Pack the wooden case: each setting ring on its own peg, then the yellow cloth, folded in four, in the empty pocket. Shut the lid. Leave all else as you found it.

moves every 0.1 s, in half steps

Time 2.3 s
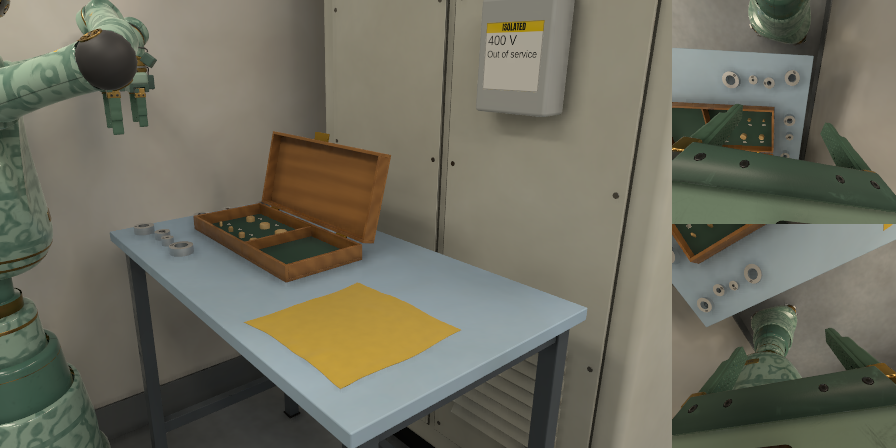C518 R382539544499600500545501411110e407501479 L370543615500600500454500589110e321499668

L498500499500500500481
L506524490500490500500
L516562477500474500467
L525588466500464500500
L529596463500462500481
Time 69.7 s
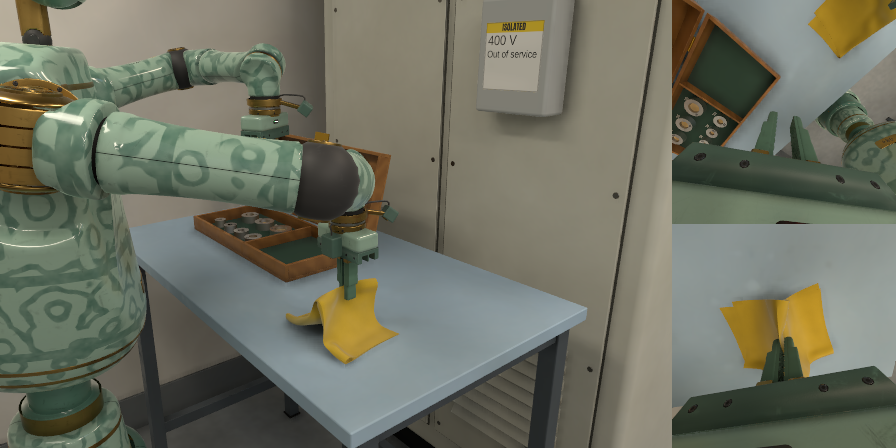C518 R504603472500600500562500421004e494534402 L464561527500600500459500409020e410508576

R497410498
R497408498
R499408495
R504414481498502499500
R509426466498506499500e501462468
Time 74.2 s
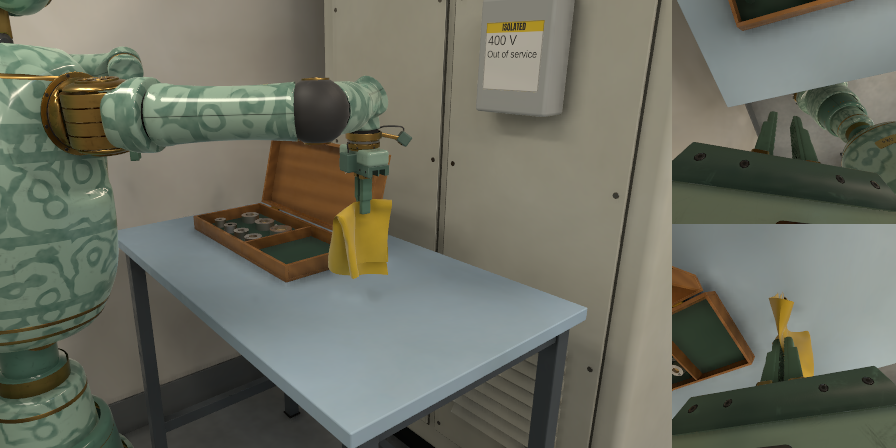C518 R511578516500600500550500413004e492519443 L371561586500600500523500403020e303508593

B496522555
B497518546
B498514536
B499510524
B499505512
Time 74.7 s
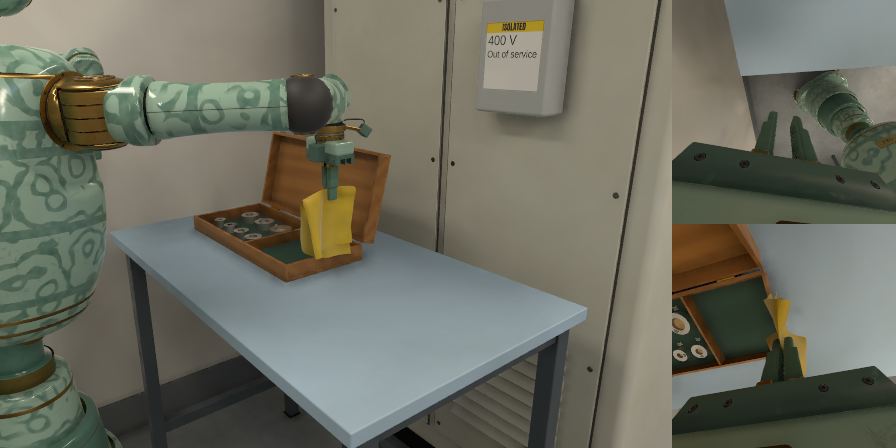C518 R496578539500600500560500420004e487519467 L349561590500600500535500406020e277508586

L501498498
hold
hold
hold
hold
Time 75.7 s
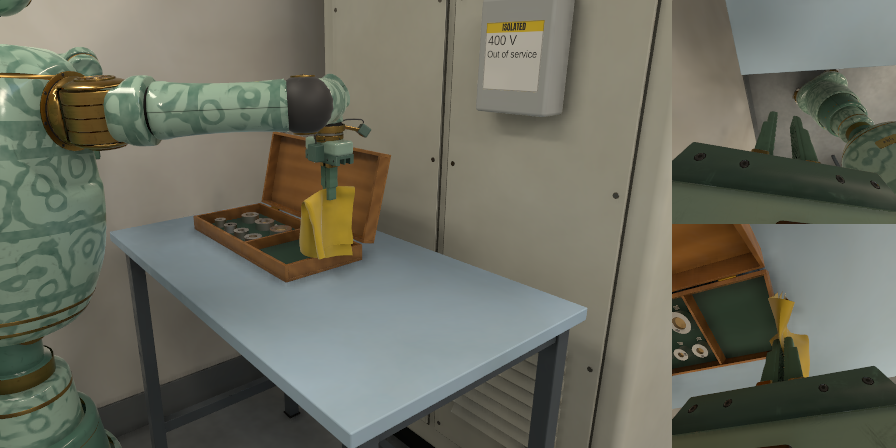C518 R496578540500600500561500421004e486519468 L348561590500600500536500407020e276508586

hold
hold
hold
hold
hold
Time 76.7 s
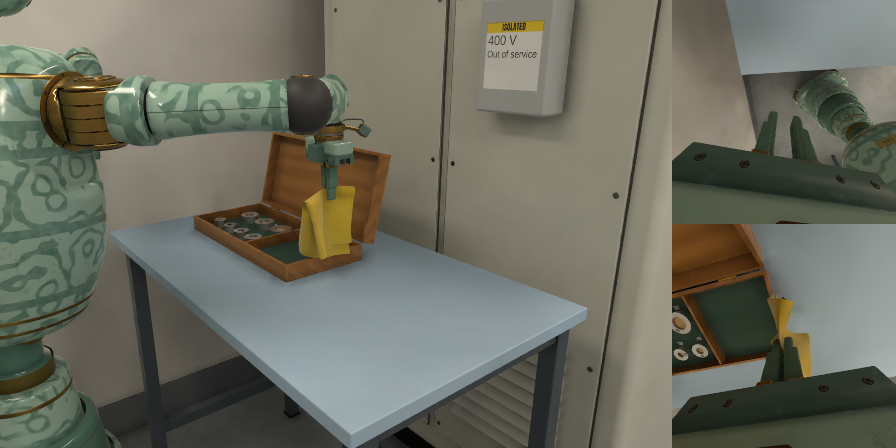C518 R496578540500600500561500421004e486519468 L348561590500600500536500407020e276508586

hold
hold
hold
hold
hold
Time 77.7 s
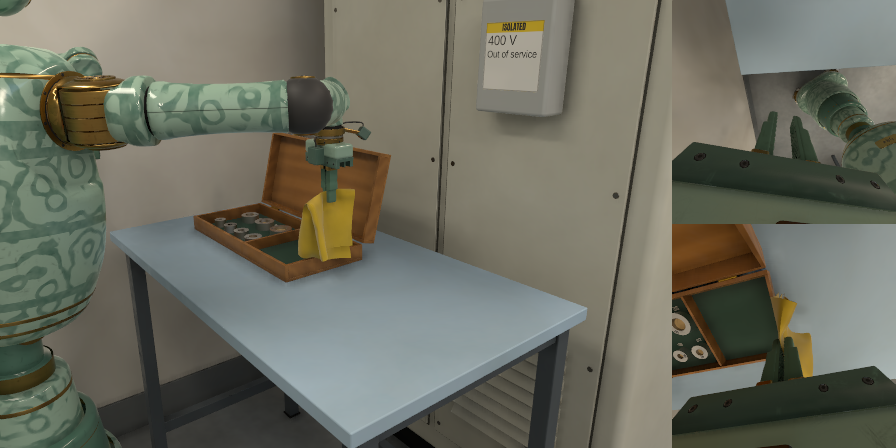C518 R496581541500600500561500421004e486519469 L348561589500600500536500407020e276508586

R489560531498502499500
R483554536497502498500
R477546540495500497500
R470538543494500494500
R465534544492500493500
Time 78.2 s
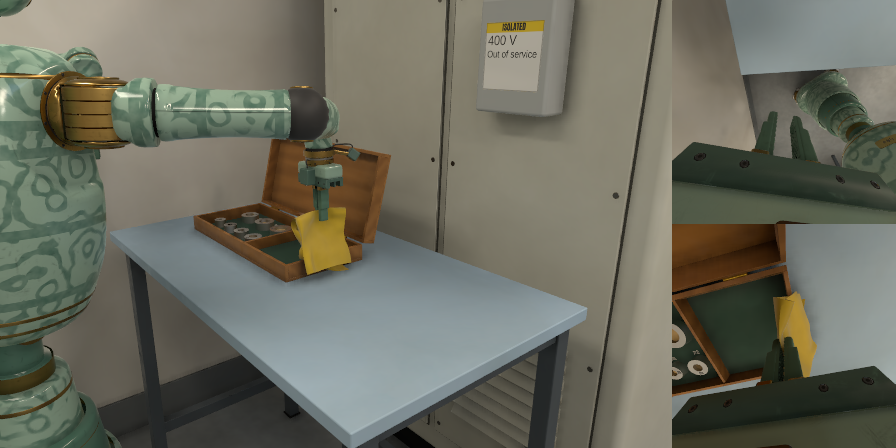C518 R490594551503600496560495420004e484524482 L348561590500600500536500407020e276508586

R465534544492500493500
R466536542489500491500
R467536541487500487500
R467536541485500486500
R469536540483500485500
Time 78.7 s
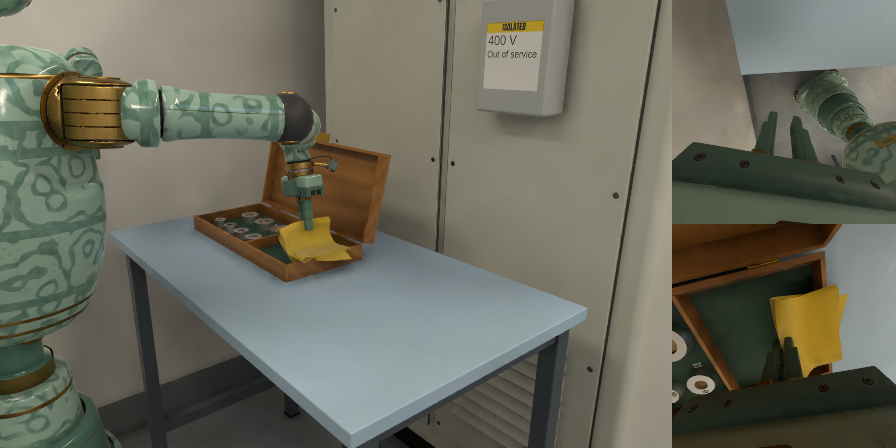C518 R482604563512598483559479422004e477528501 L348561590500600500536500407020e276508586

R470536538481500484500
R470536538481500484500
R471536537483500485500
R473534533485500486500
R475532530486500489500
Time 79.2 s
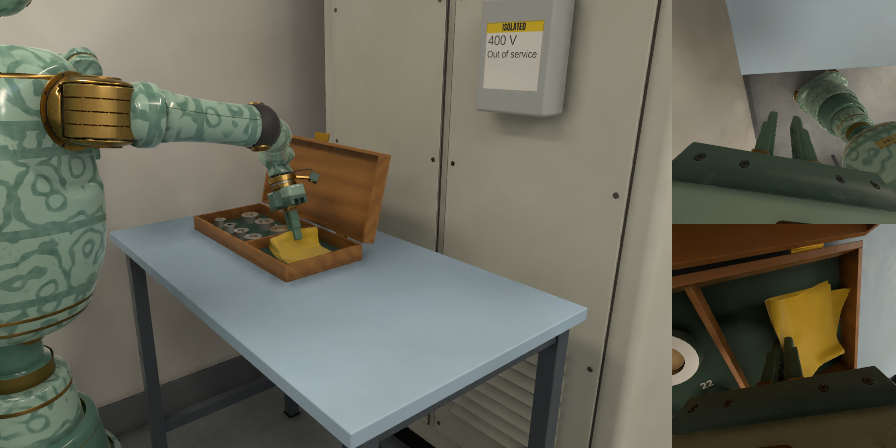C518 R475614572524592468555460427004e460534522 L348561590500600500536500407020e276508586

R476530528487498490517
R484518519492498493500
hold
R501500498501500498500
R500496500
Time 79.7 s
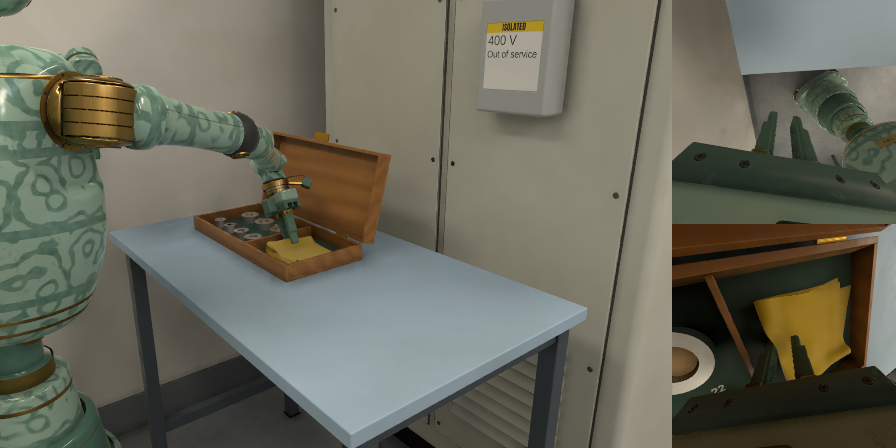C518 R472617575528589463554454429021e448539529 L348561589500600500536500407020e276508586

R491470511503500502500
R484444519506500506500
R490440508516500512500
R498454487525500520513
R498476460530500525500
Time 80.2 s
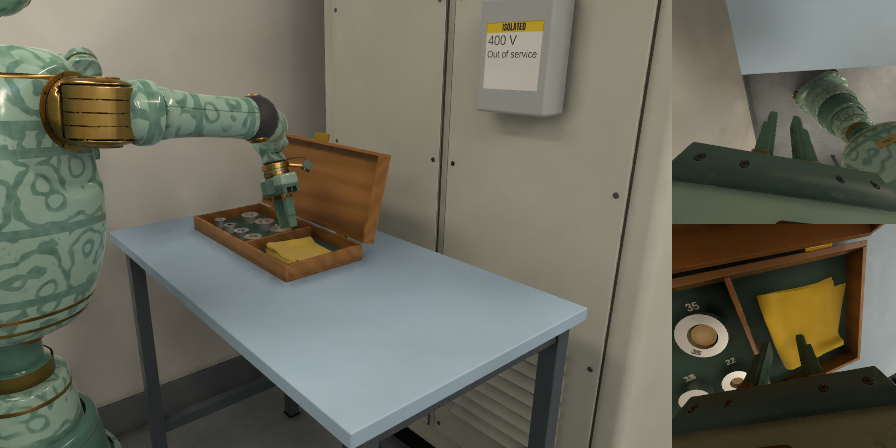C518 R470606576519595476558470424034e459531523 L348561590500600500536500407020e276508586

R487494439530500525514
R479508429530500525500
R476516430530500525500
R482532448522502518500
R491546469513502510500
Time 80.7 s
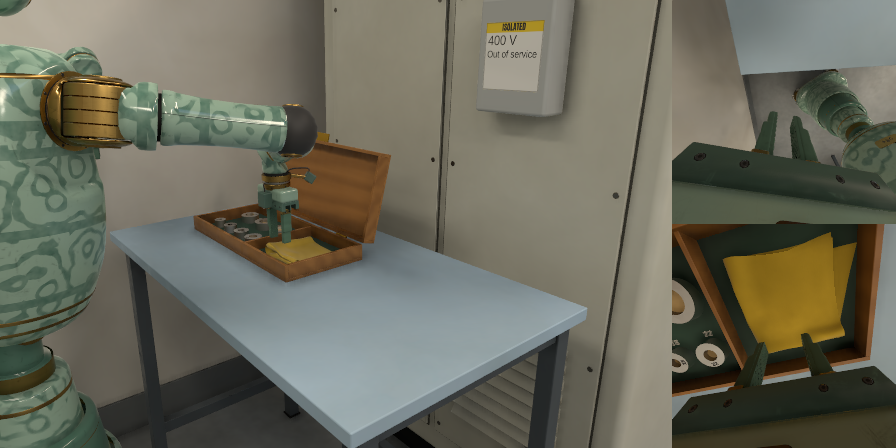C518 R465610561501600499560499420048e479533495 L348561589500600500536500407020e276508586

R494556487504500505500
R499554495501500503503
R499534497
R499506497
R501462498
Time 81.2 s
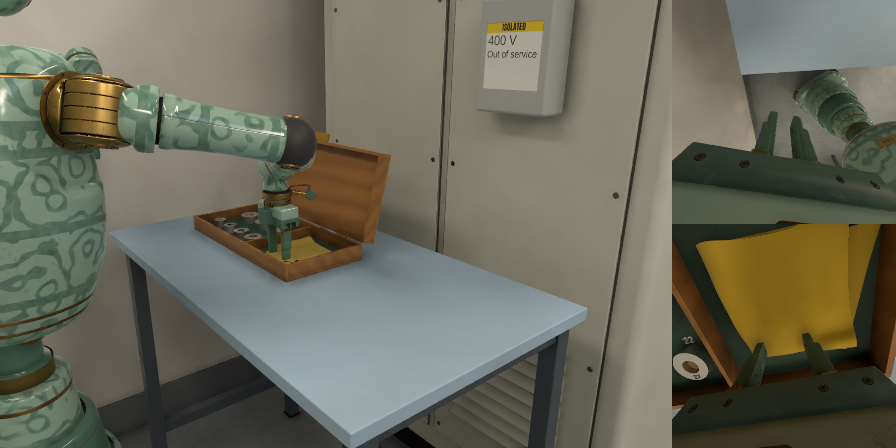C518 R465618559500600500560500420051e479538494 L348561589500600500536500407020e276508586

R506424501498500499508
R512404507
R521404512500500500511
R529406517
R534408520500500500510
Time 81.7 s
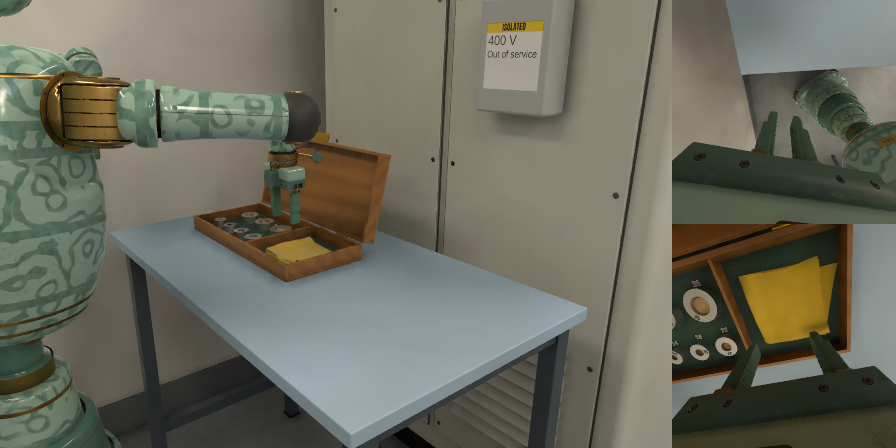C518 R470594563500600501560501420080e481527493 L348561590500600500536500407020e276508586

R533410522
R530414520
R519444511
R507480504
hold
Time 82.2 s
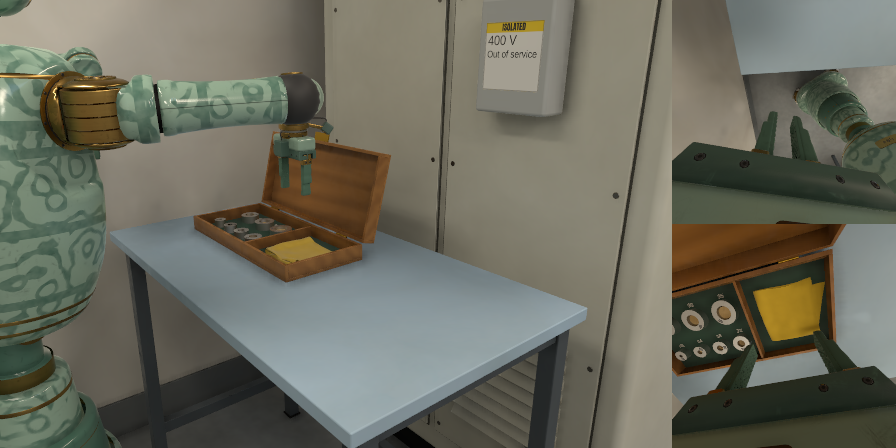C518 R476580566500600500560500420080e480519495 L348561590500600500536500407020e276508586

hold
R506480529509500489500e495498513
R512458558519498476500e488490528
R514448574523498469500
R513448575523500469500
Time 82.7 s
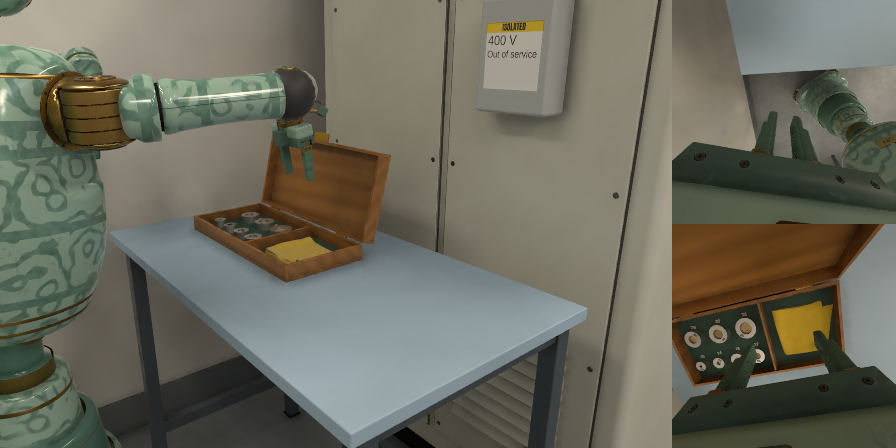C518 R478572578516598512561500421080e478517499 L348561590500600500536500407020e276508586

R514448574522500471500
R515446572525500470500
R515446572525498470500
R513446573525498470500
R513446573525500470500
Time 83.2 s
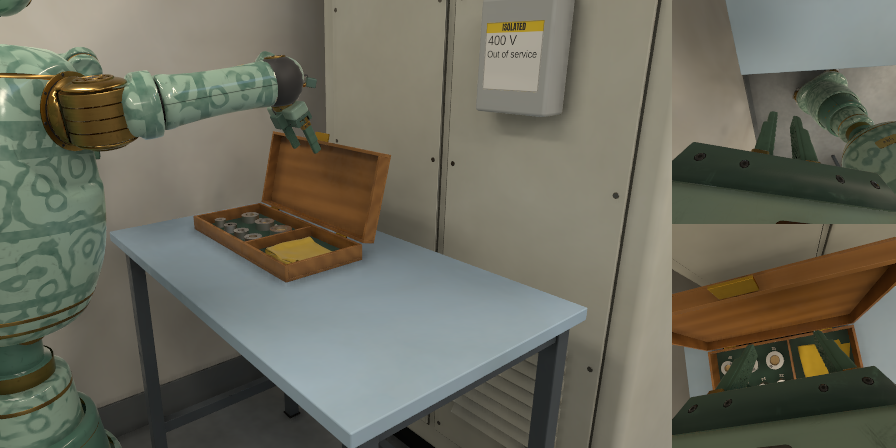C518 R482559598540586531562500421080e472512508 L348561590500600500536500407020e276508586

R513446573525500470500
R514444574525498470500
R513448568524498472500e469480533
R508466542516500481500e480486518
hold
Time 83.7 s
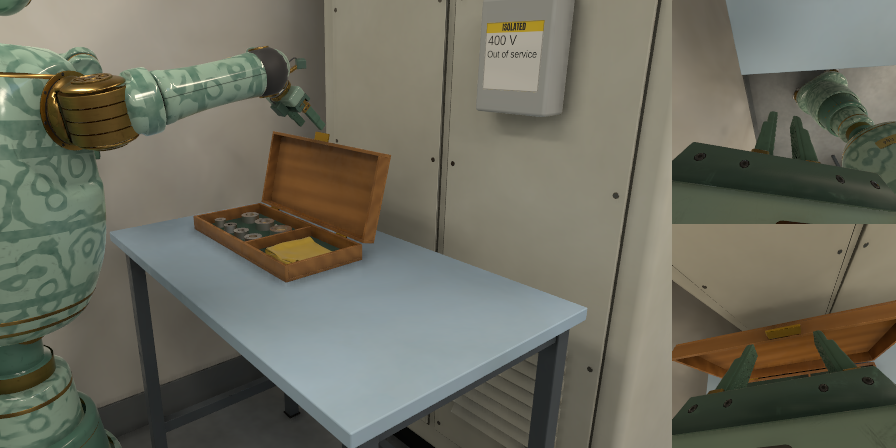C518 R485547613556570544562500422080e465508517 L348561590500600500536500407020e276508586

hold
hold
R525524517500502500500
R545546534500506500500e473524530
R542544532e473522530
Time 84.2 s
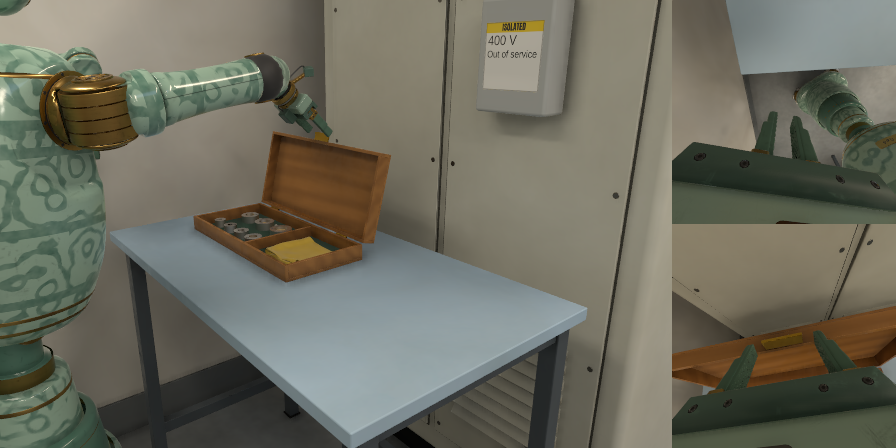C518 R491554617557570543560500420080e462511520 L348561590500600500536500407020e276508586

R525524517
R511508504
hold
hold
R498500499500500500460
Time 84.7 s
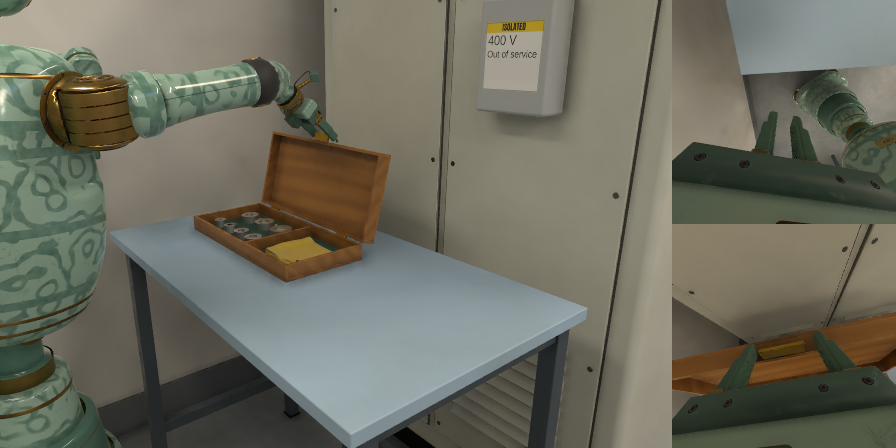C518 R493556618557570543560500420080e460513522 L348561590500600500536500407020e276508586

R498500499500500500460
R498498499500500500460
R503498495500502500490
R500498493500502500490
R481492477498502503490
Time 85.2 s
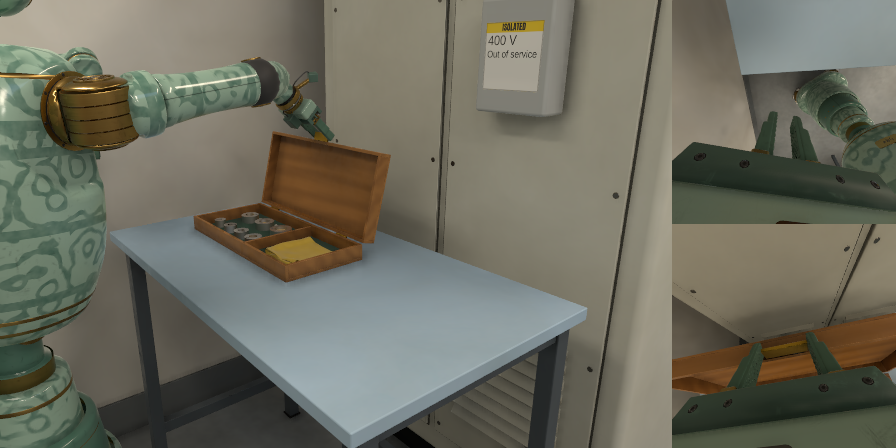C518 R492556619557569543561500420060e460513523 L348561590500600500536500407020e276508586

R459488459496502507500
R436490443493502508500
R426494433494502510500
R421504430493502512500
R422514431490502513500
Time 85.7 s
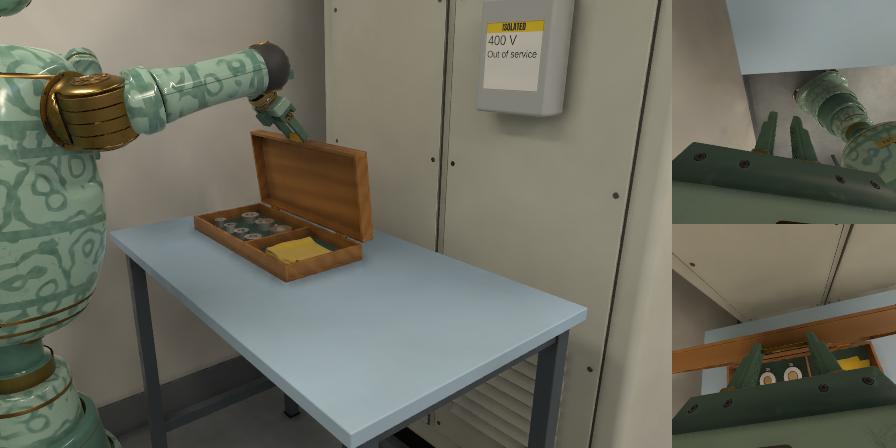C518 R474554605553575540561499421060e466506515 L348561590500600499536499407020e276508586

R422524431490502513500
R424532432492502514500
R429542432493502512500
R434550435493502512500
R436560439493502512500
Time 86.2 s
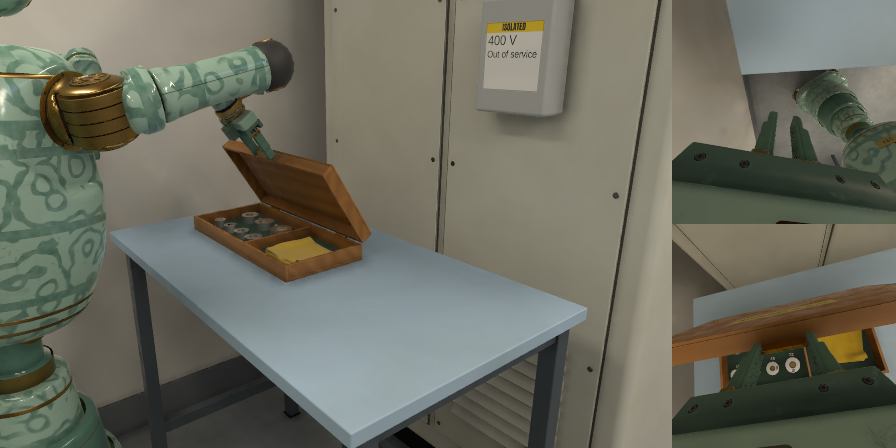C518 R453564590546582535561500421060e469505512 L348561590500600499536499407020e276508586

R440568441490504513500
R447576445491502511500e503542506
R452582451491502511500
R461588456491502511500
R467594462492502509500
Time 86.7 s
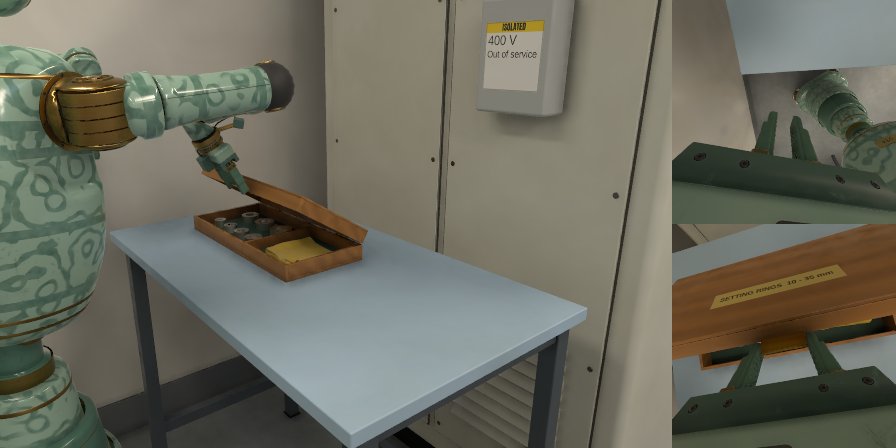C518 R438584579538588529561500421060e468515514 L348561590500600500536500407020e276508586

R473600468492502509500
R480600472492502509500
R491580481493502508500
R498562487494502506500
R503550490497502505500
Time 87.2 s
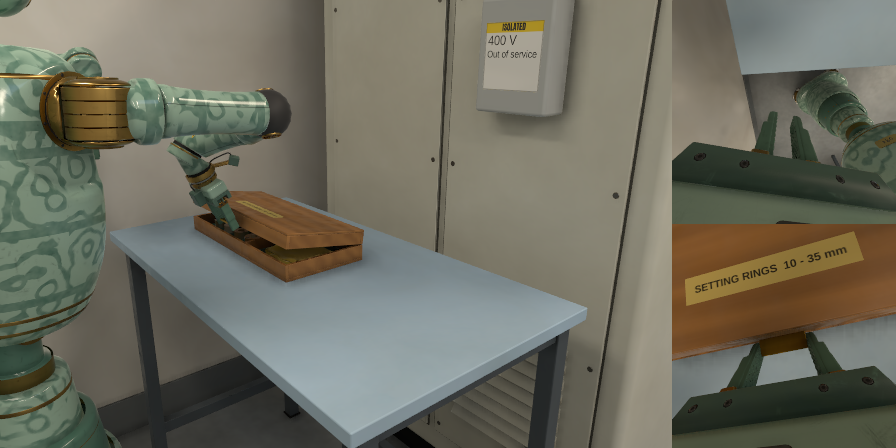C518 R432604574532592524560500420060e466528517 L348561590500600500536500407020e276508586

R504544493497500505500
R506536494
R506528494498502503520
R508516495
hold
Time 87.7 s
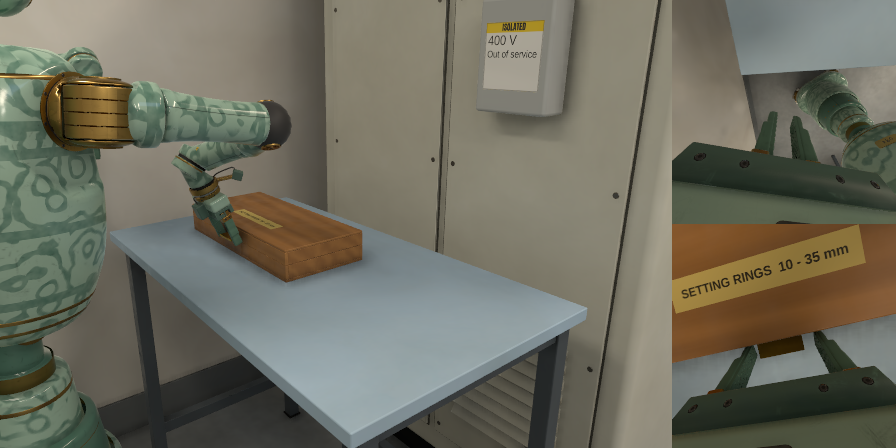C518 R433612573530593522560499420080e466533516 L349561589500600500536500407020e276508586

hold
R497494501
R490470494498500503500
R481442484496500507500
R481422482492500509500e512464491
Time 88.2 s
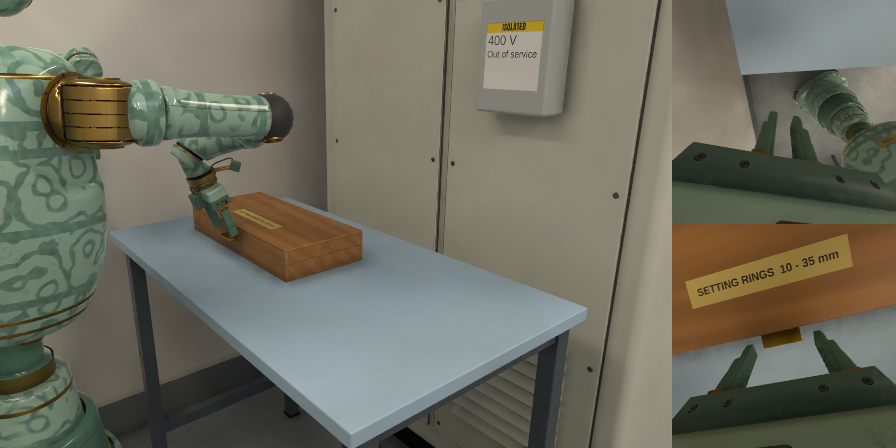C518 R430604571527594520560500420080e467529516 L348561590500600500536500407020e276508586

R483412485491498511500e513458489
R488406488490498513500
R492412490490500513500
R494444494
R497478498496500502500
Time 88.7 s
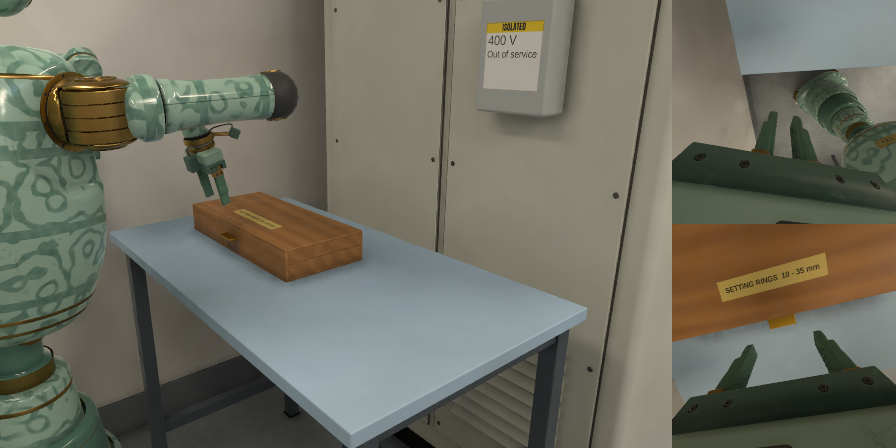C518 R428585569518597514560501420080e470519513 L348561589500600500536500407020e276508586

hold
hold
hold
hold
hold
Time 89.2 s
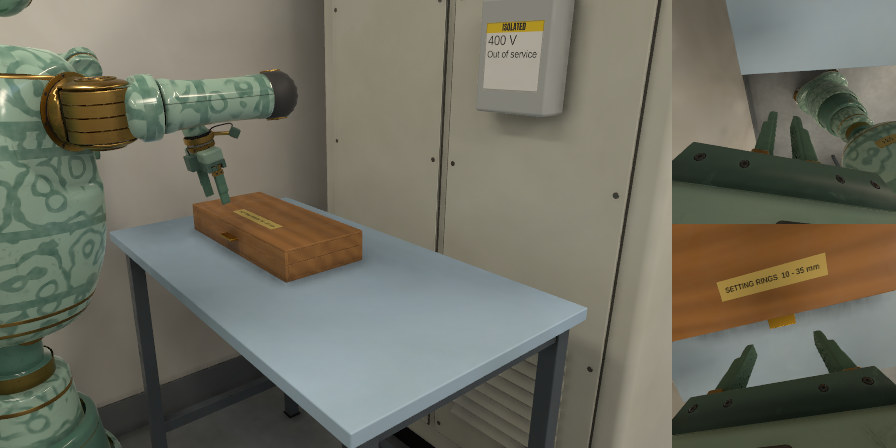C518 R428585569518597514560500420080e470518513 L348561590500600500536500407020e276508586

hold
hold
hold
hold
hold
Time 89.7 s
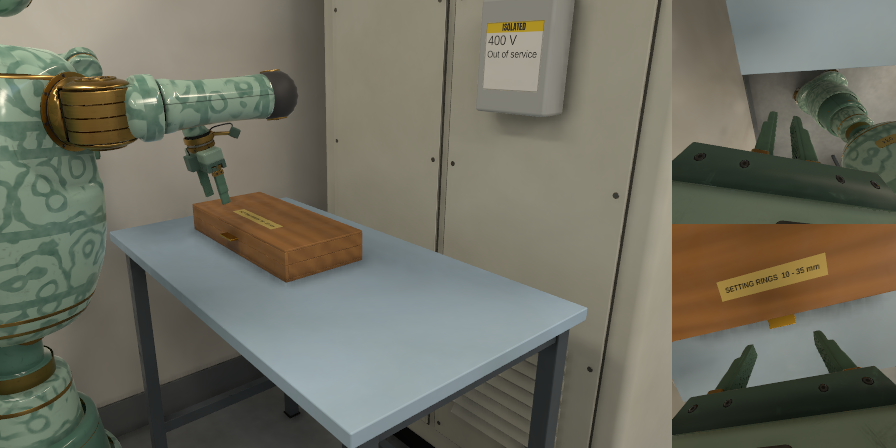C518 R428585569518597514560500420080e470518513 L348561590500600500536500407020e276508586

done
